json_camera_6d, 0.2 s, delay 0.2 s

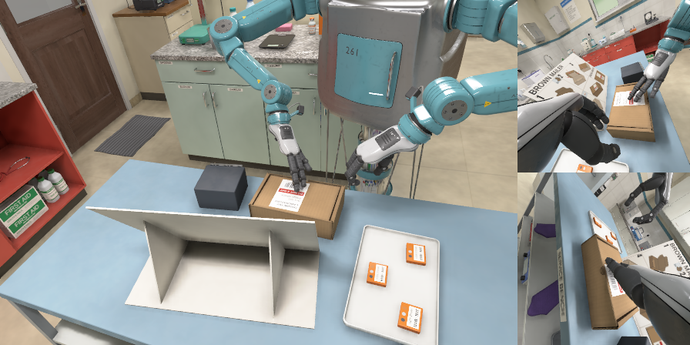R 74 -1 986, -12 83 54, 31 55 -78, 30, tips 56 104 74, 27 144 96, 5 153 102. L 239 3 763, 4 60 80, 96 -24 13, 40, tips 15 -19 124, 22 -74 125, 4 -74 125. Base. Camera 676, -11 -78 -62
{"right": {"position": [0.074, -0.001, 0.986], "rotation": [0.943, -0.076, 0.323, 0.311, 0.547, -0.778], "gripper": 0.030, "thumb": [0.056, 0.104, 0.074], "index": [0.027, 0.144, 0.096], "middle": [0.005, 0.153, 0.102]}, "left": {"position": [0.239, 0.003, 0.763], "rotation": [-0.273, -0.763, 0.585, 0.961, -0.242, 0.132], "gripper": 0.040, "thumb": [0.015, -0.019, 0.124], "index": [0.022, -0.074, 0.125], "middle": [0.004, -0.074, 0.125]}, "base": [0.000, 0.000, 0.000]}

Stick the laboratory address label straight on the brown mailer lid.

{"right": {"position": [0.043, 0.027, 0.948], "rotation": [0.943, -0.076, 0.325, 0.311, 0.553, -0.773], "gripper": 0.028, "thumb": [0.056, 0.104, 0.074], "index": [0.027, 0.143, 0.097], "middle": [0.005, 0.153, 0.102]}, "left": {"position": [0.239, 0.003, 0.763], "rotation": [-0.271, -0.764, 0.586, 0.962, -0.242, 0.130], "gripper": 0.040, "thumb": [0.015, -0.019, 0.124], "index": [0.022, -0.074, 0.125], "middle": [0.004, -0.074, 0.125]}, "base": [0.000, 0.000, 0.000]}
